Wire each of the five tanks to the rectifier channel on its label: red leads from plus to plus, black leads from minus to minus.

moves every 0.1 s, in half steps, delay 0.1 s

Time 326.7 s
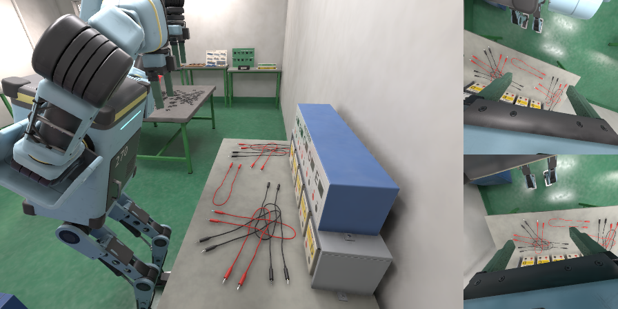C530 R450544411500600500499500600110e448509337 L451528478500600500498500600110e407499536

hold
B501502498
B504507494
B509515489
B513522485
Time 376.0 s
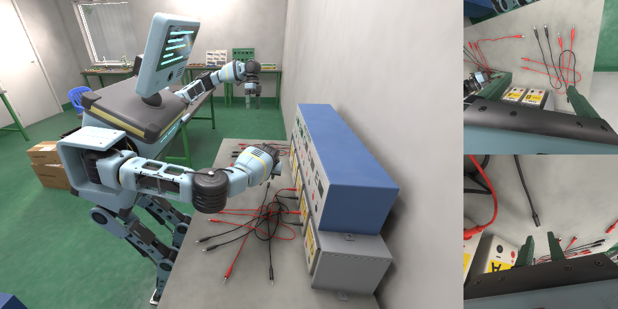C530 R540648452514585550404500528027e483592365 L527596539499594467549530582110e459567584

R506548495497502500500
R505554496
R502542499
R499524498
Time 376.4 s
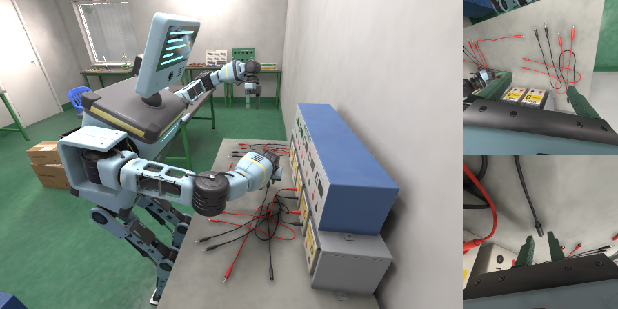C530 R541656451515586549404500529027e483597366 L527596539499594467549530582110e459567584

R500508500
Re501492502
R500502500500500500472
hold
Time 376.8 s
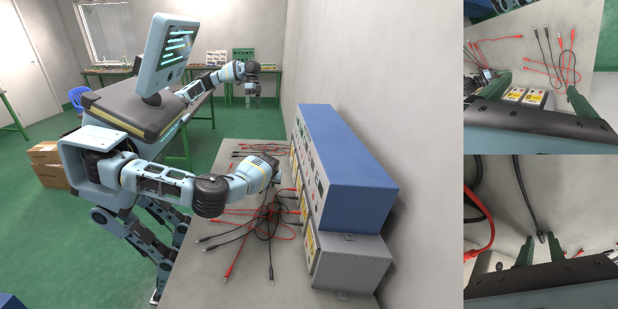C530 R540659451515586549404500529028e483598367 L527596539499594467549529582110e459567584

hold
hold
hold
hold
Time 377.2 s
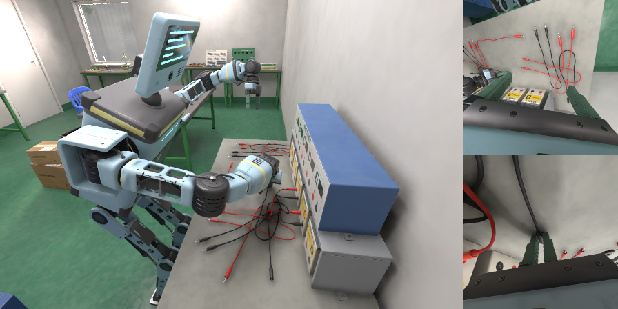C530 R541659451515586549404500529010e483597367 L527596539499594467549530582110e459566584

R500472500498508501500
R500442494498518501500
R502416480500536500500
R501406467500556500500
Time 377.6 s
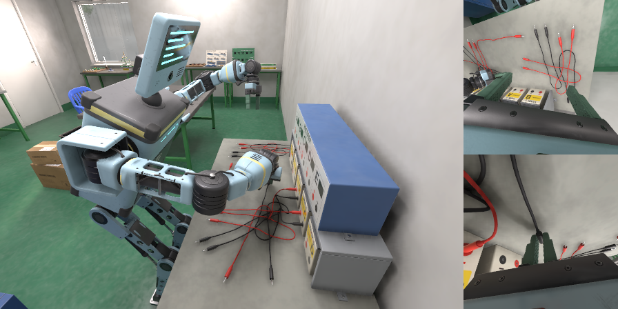C530 R541653450518586547406500535010e483593365 L527596539499594467549530582110e459566584

R499408459500566500500e490418464
R498418454501572502500e489420475
R498424452501574502500
R497424450500574500500
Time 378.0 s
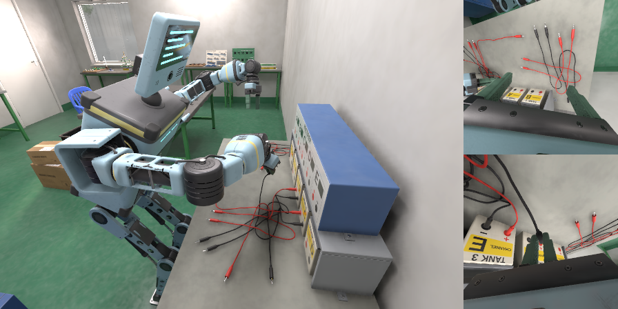C530 R541633442539586534433500575010e481576357 L527596539499594467549530582110e459566584

R497424450498574501500
R501426449498572501500e492440512
R518436448500568500500
R540452448500560500500
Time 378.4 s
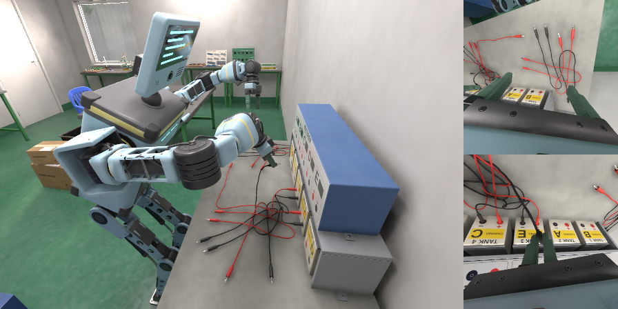C530 R540616431551586508483501599010e479563357 L527596539499594467549530582110e459566584

R550474463501538502500
R550492478500516500500
R535500491
R517502499500500500500
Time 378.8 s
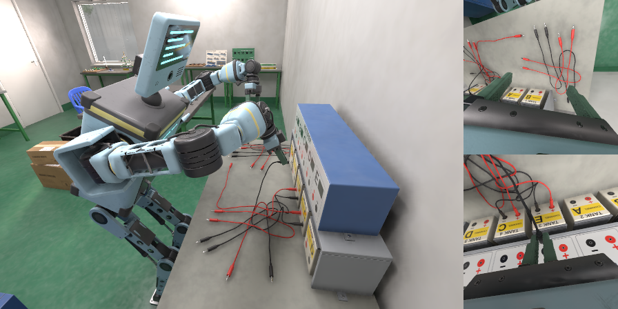C530 R550609422551586493513500599010e480561362 L527596539499594467549530582110e459566584

R507500502
R503500500
hold
hold
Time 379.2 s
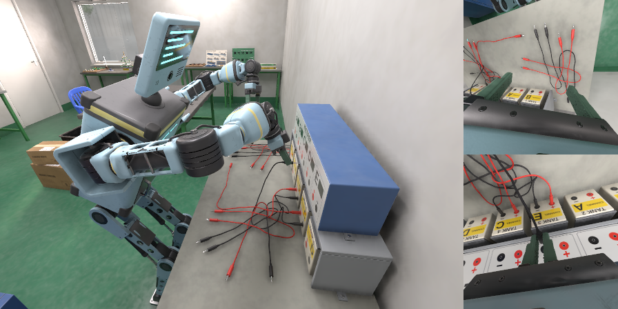C530 R552609422551586493514500599010e480561363 L527596539499594467549530582110e459566584

hold
hold
R516498497500500497500
R530498495500502494500e503496513
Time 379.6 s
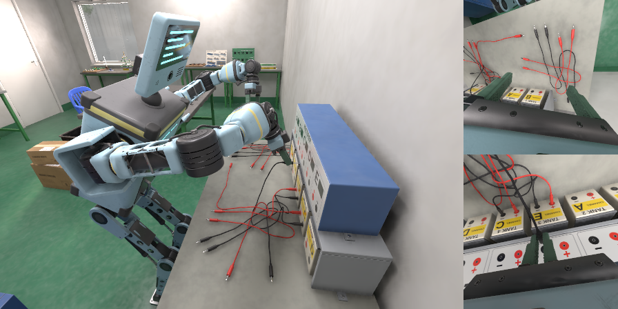C530 R552609422551586493513500599010e480561363 L527596539499594467549530582110e459566584

R530500495e503498513
R523498496
R520498499
R521500497499500498500
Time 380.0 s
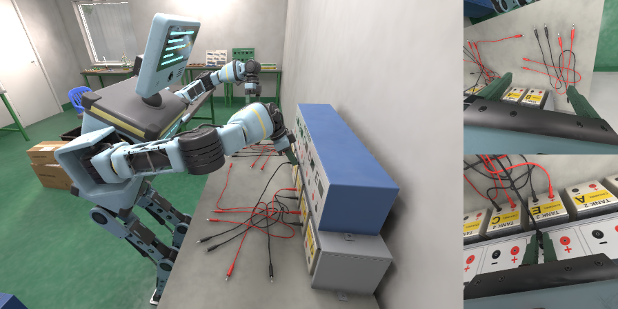C530 R558609421553585493514500599010e481561365 L527596539499594467549530582110e459567584

R523502496
R527502495
R532500494
R536502493
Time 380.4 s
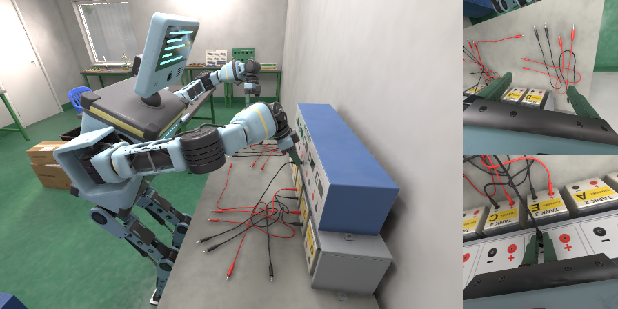C530 R561609421552585492514500599011e482563368 L527596539499594467549529582110e459567584

R529502494
hold
hold
R515502495
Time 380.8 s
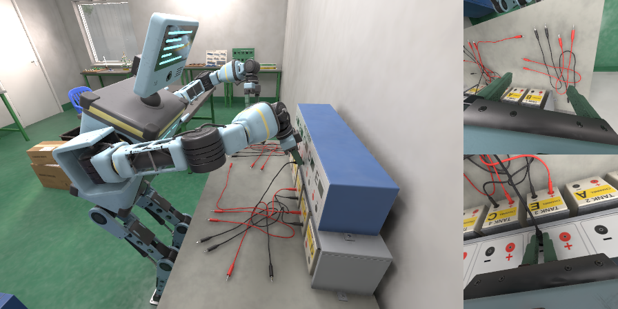C530 R563609420551586492514501599011e482563369 L526596539499594467549529582110e459567584

R503502497
R499502498
R497502500500500497517
hold
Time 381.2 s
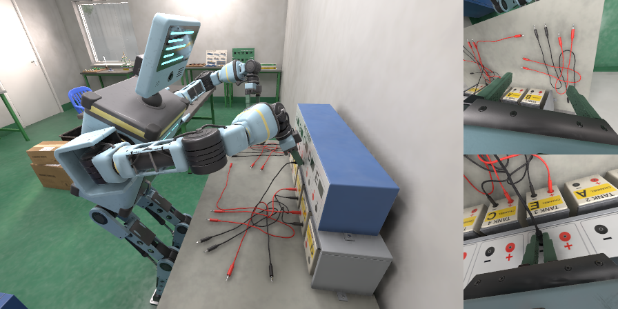C530 R563609420553585492514500599010e482563367 L527596539499594467549530582110e459567584

hold
hold
R497496500500498500500
R483476501500492500500
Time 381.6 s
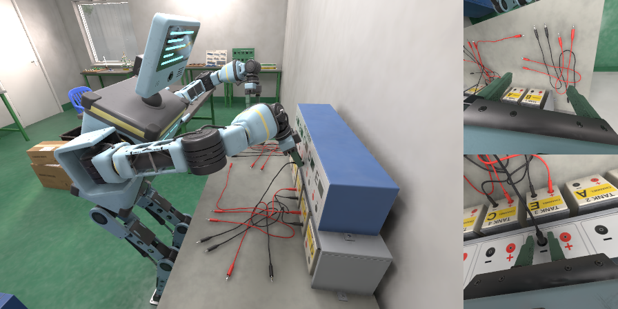C530 R562609420553584492514500599027e482563367 L527596539499594467549530582110e459567584

R465456506500484500500e485472473
R446460504500464500500e474472446
R432480503500442500500
R433508499500430500500
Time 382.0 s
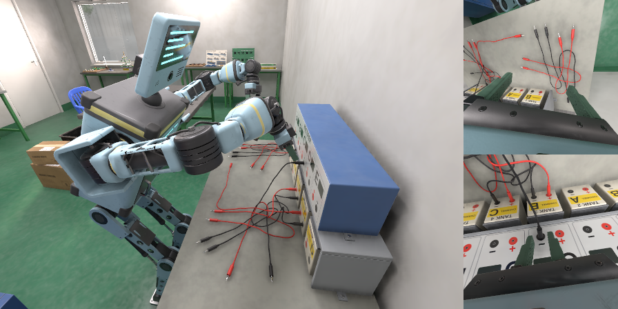C530 R555602421554584500499500600027e479559360 L527596540499594467549530582110e459566584

R439530497498428501500
R441540495500428503500
R441540495501426502500e471544438
R438540495500426500500e474538451
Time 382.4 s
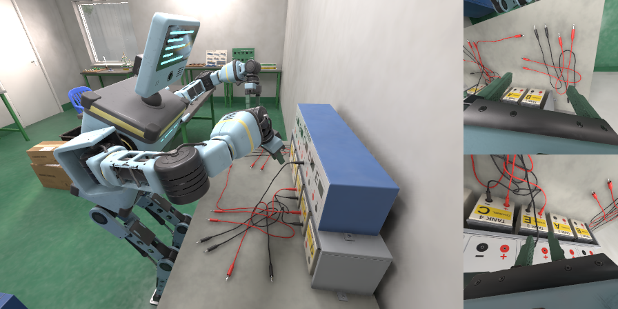C530 R541607421545585527448501585027e472566343 L527596539499594467549530582110e459566584

R437538494500428500500
R437540491498428501500
R437538491498426501500
R436540489498426501500
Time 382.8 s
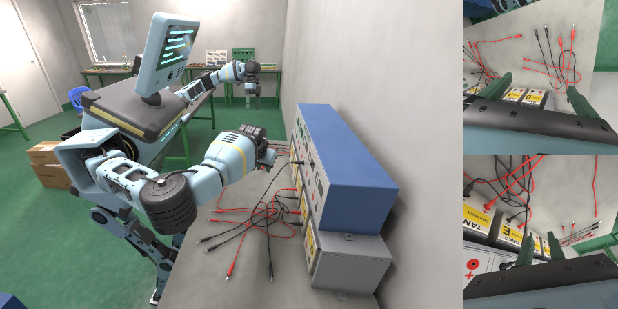C530 R527615419524585547411500545027e467575333 L527596539499594467549530582110e459566584

R437538488500426500500e494534490
R436538486500426500500e496528495
R436540486499426498500e501526502
R437538485499428498500e504522505
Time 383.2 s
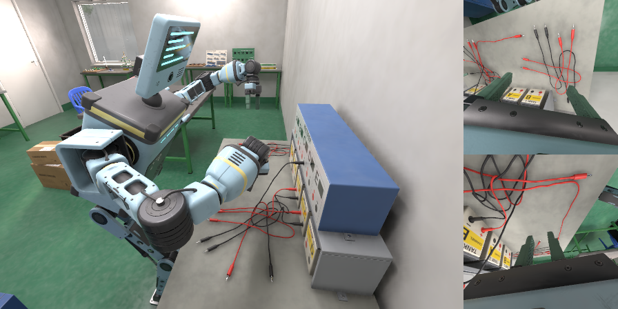C530 R512624417494585552401500490027e465583330 L527596539499594467549530582110e459567584

R436542484498428501500e508524509
R438538482500426500500e508522512
R438540480499426498500e509520513
R439540478499428498500e510518515
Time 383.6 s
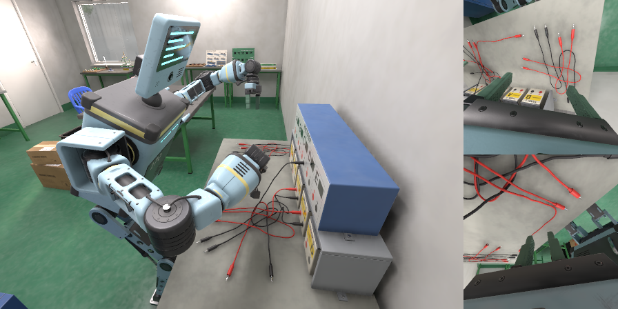C530 R498633413468585541421500438027e466588332 L527596539499594467549530582110e459567584

R443542480500430500500e510520515
R456546485500442500500e510520515
R468550488500458500500
R484536493499478498500
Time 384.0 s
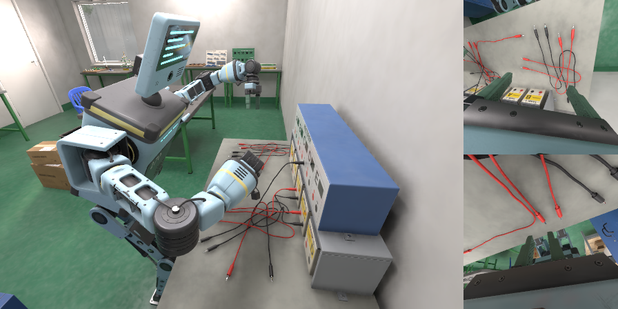C530 R487641409453586522457500410027e468593335 L527596539499594467549530582110e459567584

R495520497499492498500
R500510500500498500500
hold
R500502500
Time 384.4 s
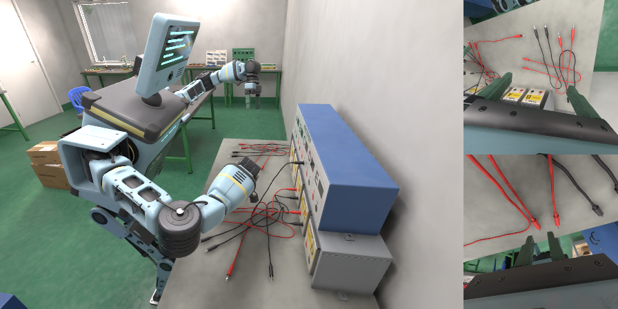C530 R484648408451586515472500404027e468595336 L527596539499594467549530582110e459567584

hold
R500500500
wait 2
R485512507501486507491
R472524513502472512500
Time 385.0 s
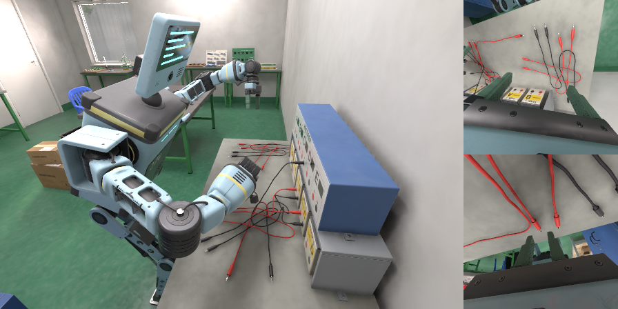C530 R484648408451586515472500404027e468596336 L527596539499594467549530582110e459567584

R476538515502476509500
R488546508501484504500
R506536500500492503500
R520520499
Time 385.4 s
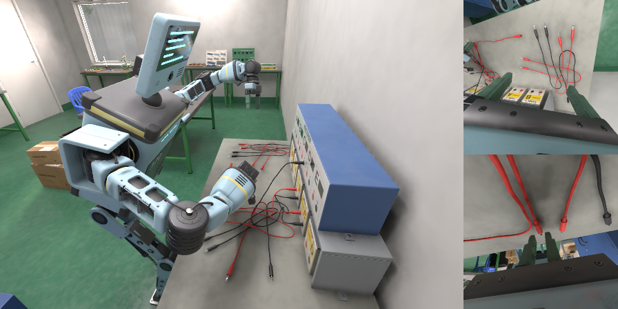C530 R479656410444582507488500401018e471601341 L527596540499594467549530582110e459567584

R517510499
Re501494502
R502504499500502500481
R502506499
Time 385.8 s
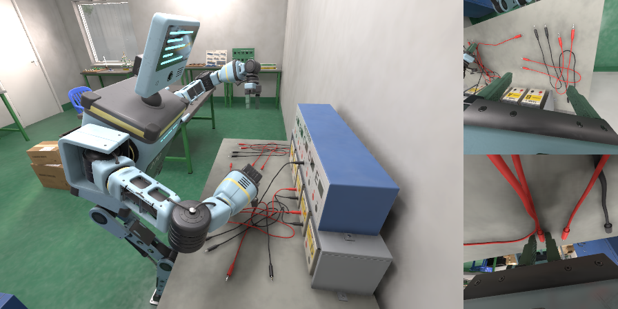C530 R482658410443582506489500401018e472602343 L527596539499594467549530582110e459566584

hold
R502504499499500498500
hold
hold
R500474500499506498500
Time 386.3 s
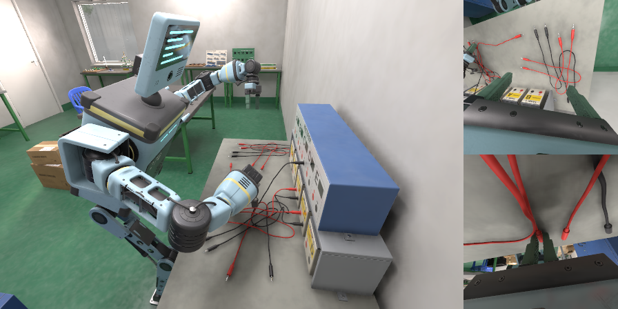C530 R482658410442581506489500401010e472601343 L527596539499594467549530582110e459566584

R498442501499512498500
R491406502500524500500e490456469
R487386500500536500500e479442454
R503378492500552500500e469442448
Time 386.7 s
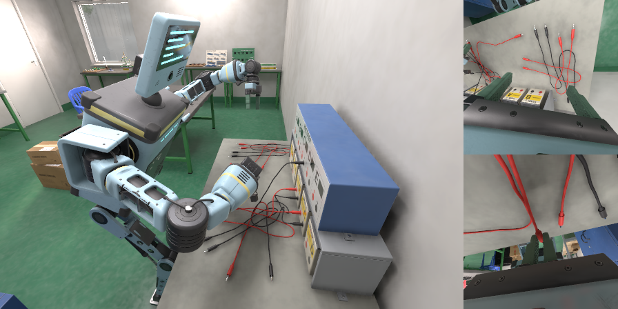C530 R481647410444582512479499402010e471596340 L527596539499594467549530582110e459566584

R526382481501566502500e459446446
R538384473501570502500e455448447
R542390472501572502500e455452454
R545404472501572502500e451454458
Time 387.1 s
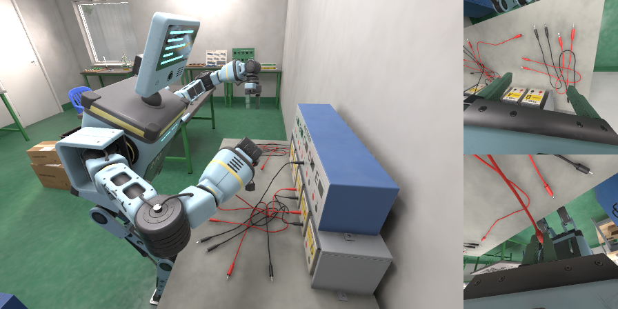C530 R486620407456582536437500422010e462583328 L527596539499594467549530582110e459567584

R546422471500572500500
R546446468500572500500
R546470468498572501500
R548480467500572500500
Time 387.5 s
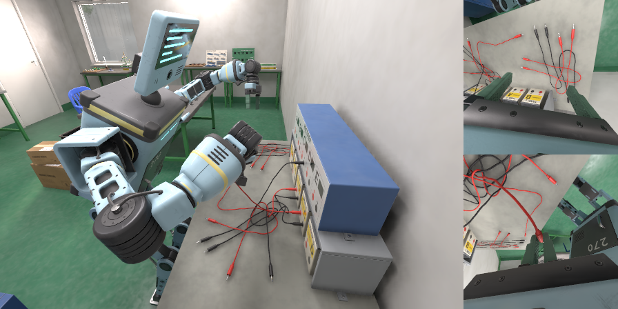C530 R494603401478582553408500461010e452575319 L527596539499594467549530582110e459566584

R547492465500572500500e455490472
R545500464500572500500e456490477
R547504463500574500500e463492482
R547514460500574500500e469494485
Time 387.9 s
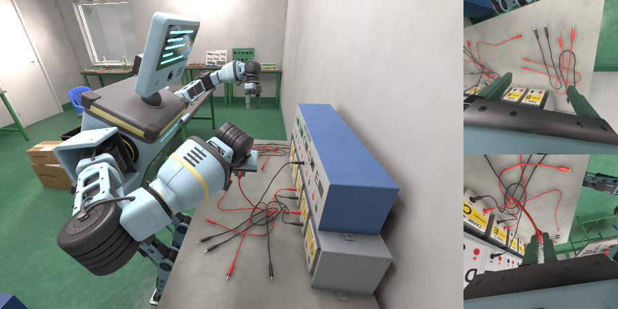C530 R506600393512582556402500522010e442573313 L527596539498594467549530582110e459567584

R544530460500572500500
R544552460500572500500
R545574457500572500500
R543596455500572500500
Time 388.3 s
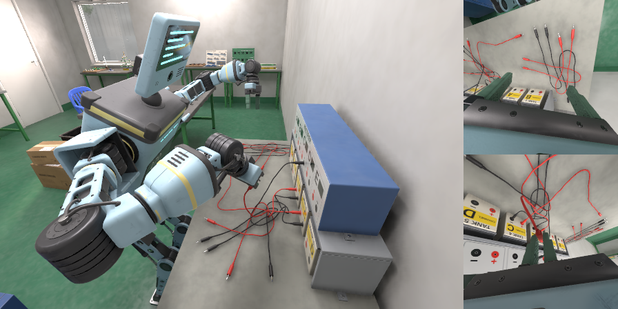C530 R515605385538582543424500566010e437574311 L527596539499594467549530582110e459566584

R540614455500572500500
R539620456500572500500e529532512
R545618457500570500500e546534523
R558608463500560500500
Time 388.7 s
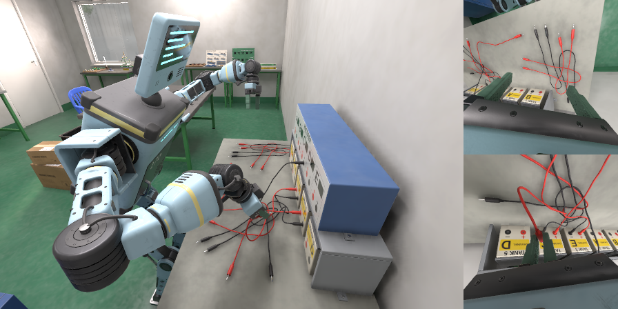C530 R524627375554582518470500595010e440580312 L527596539499594467549529582110e459566584

R569594473500546500500
R567560483498530501500
R556532489498514501500
R537512494499506498500
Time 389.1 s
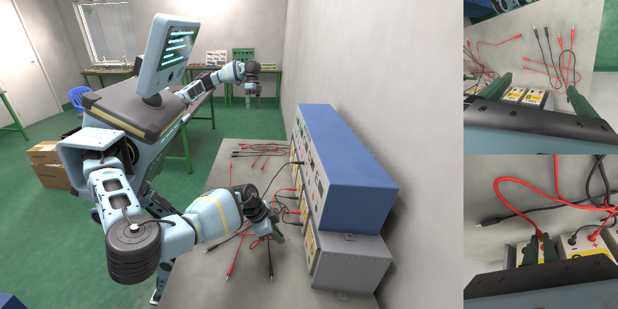C530 R539650367557582494511500599010e453589320 L527596539499594467549529582110e459567584

R519504497
R507500499500500500500
hold
hold
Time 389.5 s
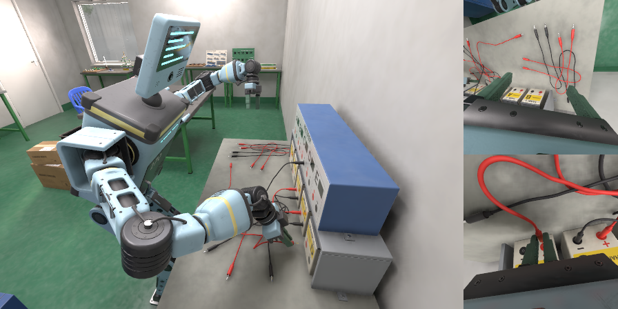C530 R544652366557582492514500599010e456590322 L527596539499594467549529582110e459567584

R517500496500500497500
R533500493500500494500e512498511
R535500494
R527498495
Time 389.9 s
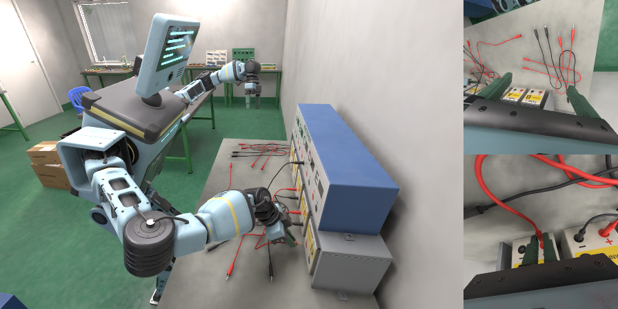C530 R548652365558581492514500599010e457590323 L527596539499594467549530582110e459567584

R520502496
R521500497
R526500496499500498500
R530500495
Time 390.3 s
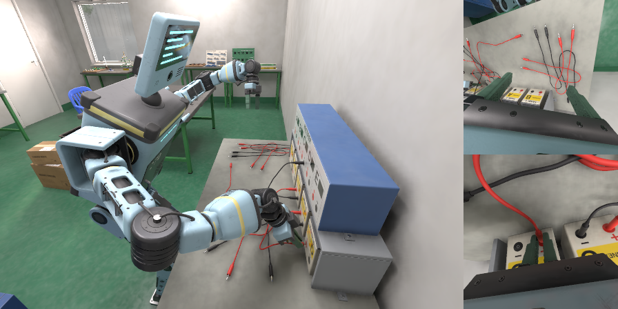C530 R553652365558581492514500599011e460590326 L527596539499594467549530582110e459566584

R535500494
R535500494
R533500493
hold
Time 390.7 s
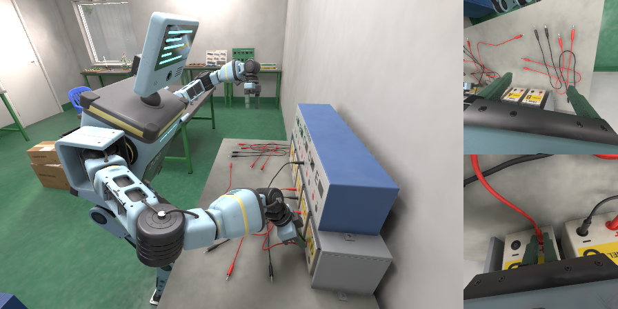C530 R555652365557582492514500599011e462590328 L526596539499594467549529582110e459566584

hold
R517500496
R506500498
R502500499
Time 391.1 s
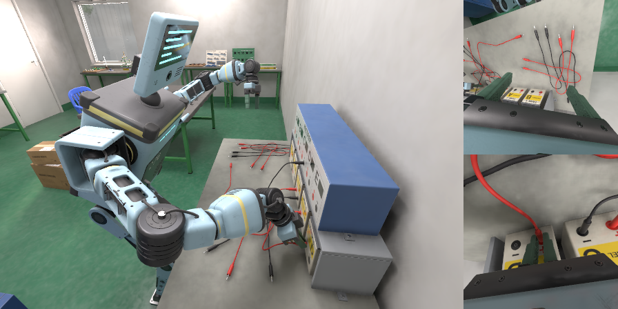C530 R555652365557582492514500599011e462590328 L527596540499594467549529582110e459566584

R500500500499500496517
R500500500500500497500
hold
hold
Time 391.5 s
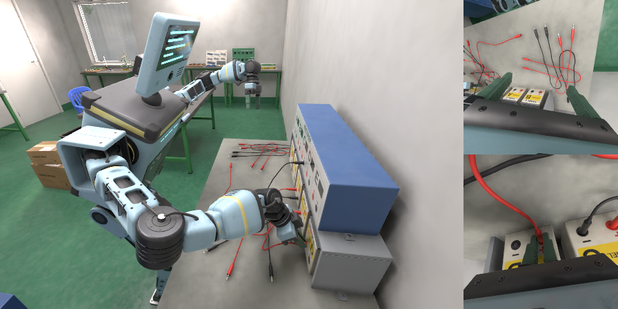C530 R555652365559581492514500599010e461591327 L527596540499594467549530582110e459566584

hold
hold
R497496500
R480480504500494500500e488480486
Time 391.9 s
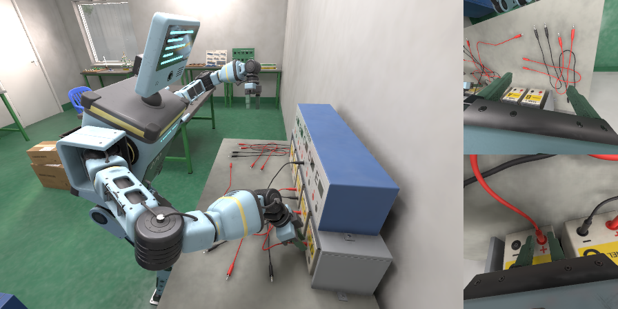C530 R555652365559580492514500599027e461591327 L527596539499594467549530582110e459566584

R457460508500488500500
R431438512500482500500
R416422516500476500500
R425404530500472500500
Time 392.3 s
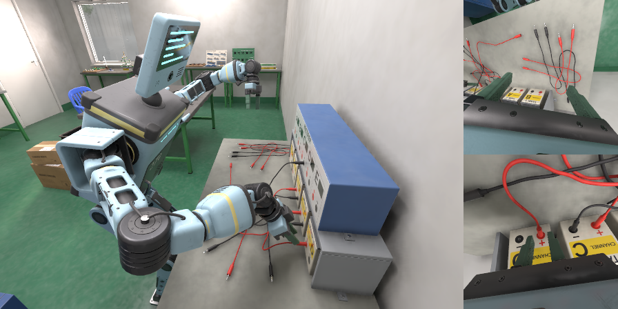C530 R546643366560580497505500600027e454586320 L527596539499594467549530582110e459567584

R444394542500472503500e467450480
R463390555500476503500
R476390565500476503500
R477402580500474503500
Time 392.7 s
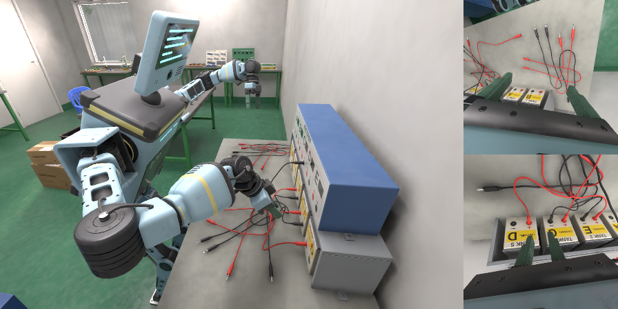C530 R533620375559580509486500599027e446576316 L527596539499594467549529582110e459566584

R474412596500470503500e532454528 Le499500498
R469440611500464503500e540460537
R465464622498460501500e548476543
R463482629498456501500e552482548 Le503504500
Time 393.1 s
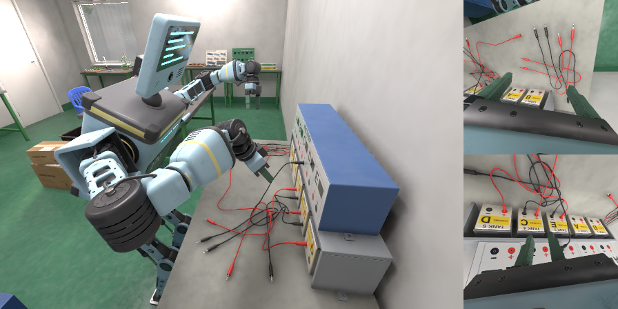C530 R527602396554582521463500593027e453567322 L527597540499594467549530582110e459566584

R461498630498456504500e555488555
R461500630500458503500e555490561
R460500629500458503500e554494567
R462500627498456501500e555496577
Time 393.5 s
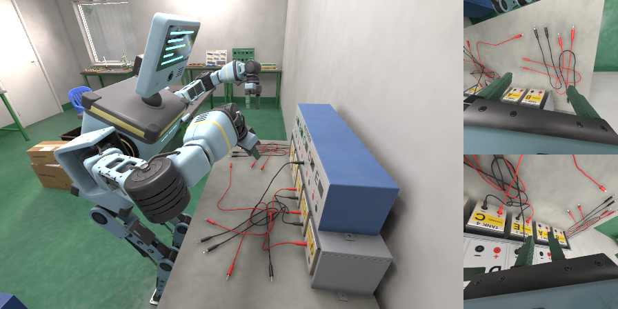C530 R518600425543583536435500576027e465564334 L527596539498594467549530582110e459567584

R460502629498456501500e552496582
R460502629498458501500e548498590
R460506626498458501500e545508596
R461524620498458501500e539516598
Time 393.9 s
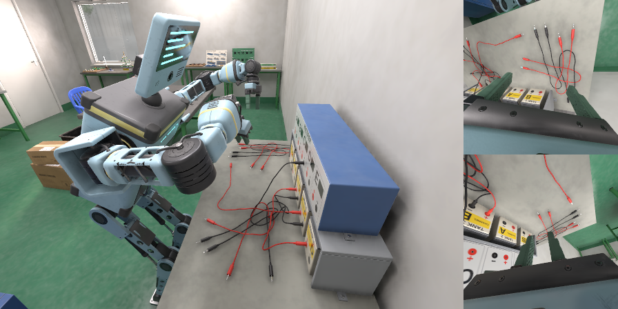C530 R510600453527584547414500550027e477563353 L527596539499594467549529582110e459567584

R463546613498462501500e533526598
R470574597498468501500e526542583
R475594579500472500500
R480610562500478500500
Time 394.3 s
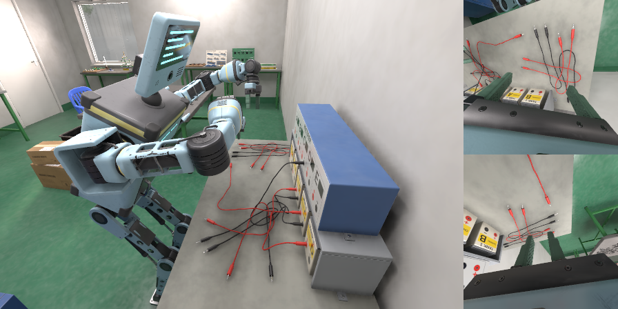C530 R502610478512585551403500523027e485568374 L527596539499594467549529582110e459566584

R483614551500482500500
R485614541500486500500e504564541
R489604533500488500500e500554537
R494574521500490500500
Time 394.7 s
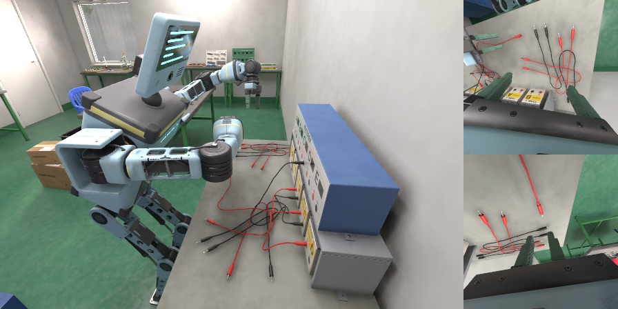C530 R498635491504586551400500508027e487583386 L527596539499594467549529582110e459567584

R498546510
R498526501500498500500
R500512500
hold
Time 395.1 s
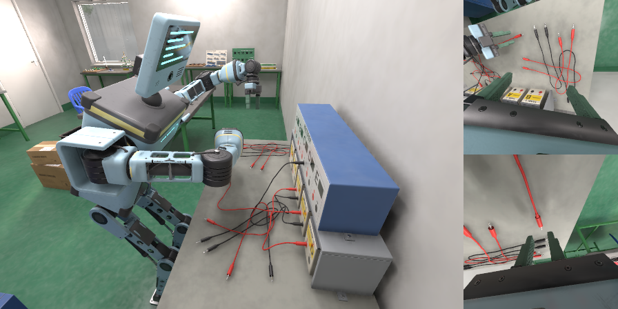C530 R496647494501586552400499503027e486591390 L527596539499594467549529582110e459566584

hold
hold
R498524504
R499548508500500497500
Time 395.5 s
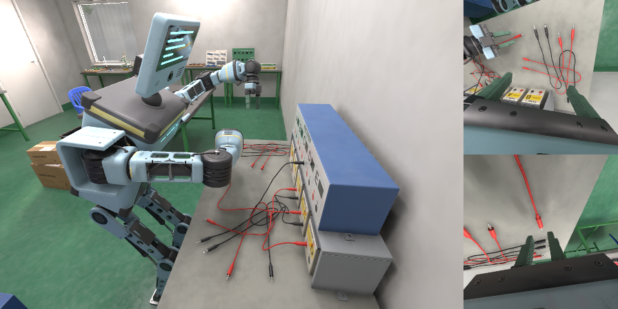C530 R497648494501586552400500503027e486591390 L527596539499594467549530582110e459566584

R498552507
R500540503
R500524500
R500508500
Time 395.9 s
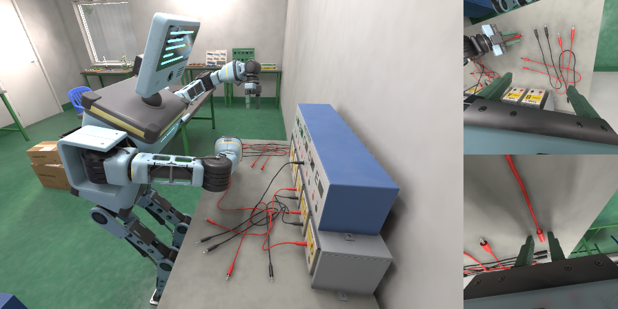C530 R496659495502586551400501503027e485597391 L527596539499594467549530582110e459566584

hold
R500500500500500500472
hold
hold
hold
